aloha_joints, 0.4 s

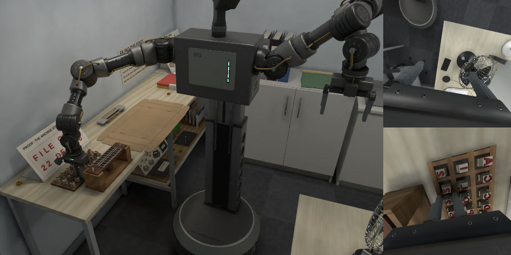R joints 80 50 -124 70 -49 7 -67, 506 -511 32, -1 0 -100, 4 -100 0, 25. L joints -1 132 7 111 -77 41 119, 354 525 501, 0 0 -100, 0 100 0, 110. Torso joints 826. Base. Camera 1315 448 976, -77 -36 -52, -41 91 -2
[-0.010, 2.306, 0.116, 1.938, -1.344, 0.712, 2.071, 1.00, 1.388, 0.869, -2.158, 1.228, -0.849, 0.114, -1.175, 0.22, 0.826, 0.000, 0.000, 0.000]

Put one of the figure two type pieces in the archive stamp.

[-0.011, 2.306, 0.116, 1.937, -1.343, 0.712, 2.071, 1.00, 1.388, 0.877, -2.156, 1.233, -0.841, 0.113, -1.179, 0.09, 0.826, 0.000, 0.000, 0.000]
